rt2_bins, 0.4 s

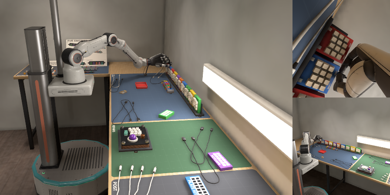R 857 394 123, 78 -63 -2, 63 77 14, 0, tips 28 51 155, 27 77 157, 9 64 88, -14 62 78, -31 60 71. Base. Camera 351 -1863 659, 12 93 -35, 99 -12 1

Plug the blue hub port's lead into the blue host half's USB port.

0 127 127 138 128 128 128 255 128 127 128 127 128 128 128 128 129 128 128 129 128 128 128 128 128 128
